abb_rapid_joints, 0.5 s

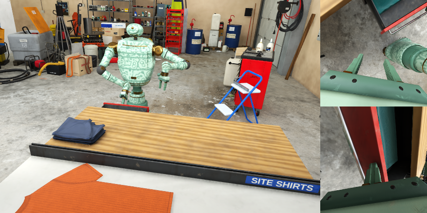R joints 64 12 -126 99 36 -97 65, 388 -54 765, 68 -1 -73, 73 -1 68, 0. L joints 17 69 -19 128 103 -106 31, 359 331 965, 13 -12 -98, -71 -71 -1, 60. Torso joints 375. Base. Camera 2447 599 1697, -91 -12 -40, -15 99 3
T_ROB_R: MoveAbsJ [64.2,12.1,-126.4,99.4,35.6,-96.7,64.5], vmax, fine, tool0;
T_ROB_R: g_MoveTo 0.0;
T_ROB_L: MoveAbsJ [16.6,69.1,-19.1,128.3,103.1,-105.8,31.0], vmax, fine, tool0;
T_ROB_L: g_MoveTo 60.1;
Set_torso [375.2];
Set_base [0.0,0.0,0.0];

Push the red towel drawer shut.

T_ROB_R: MoveAbsJ [63.6,10.5,-125.3,87.0,25.2,-88.9,61.5], vmax, fine, tool0;
T_ROB_R: g_MoveTo 0.1;
T_ROB_L: MoveAbsJ [17.0,69.0,-19.2,128.0,103.4,-106.0,31.0], vmax, fine, tool0;
Set_torso [374.1];
